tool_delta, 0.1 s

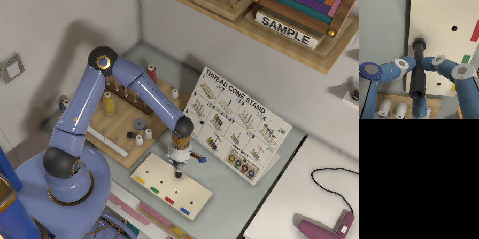R 54 1329 767, 0 100 2, -87 1 -50, 10, tips 0 -13 146, 10 5 146, -11 7 146. Base. Camera 1439, 3 80 59, 100 -4 0

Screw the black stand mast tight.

R499501500500500497490t500507497i490496495m509492495 B500500500
